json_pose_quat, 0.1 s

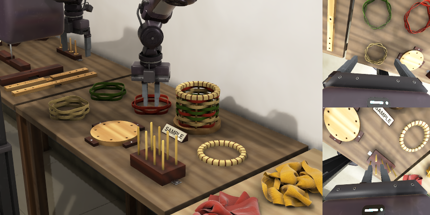R 335 -233 203, 0 0 -100, 71 -71 0, 22. L 372 284 237, 0 0 -100, 26 -97 0, 110. Base. Camera -565 -1444 821, 56 73 -39, 79 -61 -1
{"right": {"position": [0.335, -0.233, 0.203], "rotation": [0.000, -0.924, -0.382, 0.002], "gripper": 0.022}, "left": {"position": [0.372, 0.284, 0.237], "rotation": [0.000, -0.991, -0.130, 0.002], "gripper": 0.110}, "base": [0.000, 0.000, 0.000]}

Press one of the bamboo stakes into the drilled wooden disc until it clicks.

{"right": {"position": [0.333, -0.233, 0.154], "rotation": [0.000, -0.924, -0.382, 0.001]}, "left": {"position": [0.373, 0.284, 0.237]}}
